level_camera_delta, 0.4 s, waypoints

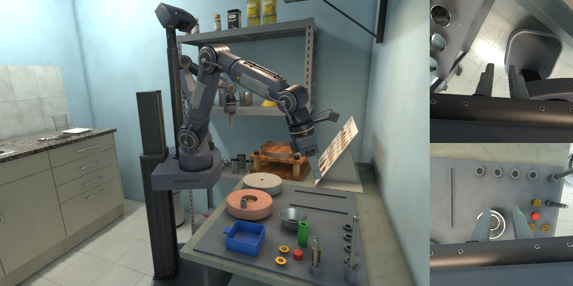R 281 279 683, 31 95 -9, -27 0 -96, 30. L 93 292 1577, 0 100 0, 6 0 -100, 22. Base. Camera 503, -1 25 97, 100 5 0

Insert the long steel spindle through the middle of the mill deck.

R523491337497512490500 L500500499500500500500 B500500500
